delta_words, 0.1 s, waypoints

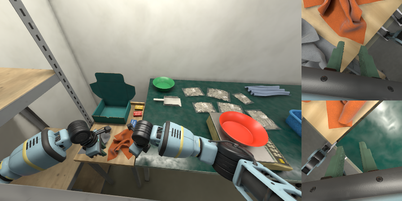R -59 576 251, -14 99 10, 56 0 83, 29. L -250 588 254, 16 98 6, 35 0 -94, 29. Base. Head 5 42. Camera 657, 0 67 74, 100 0 0

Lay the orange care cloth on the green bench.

R right 0 tipaway 0 L right 13 down 25 near 5 tipnear 1 cw 3 tipleft 2 B500499500 E497500
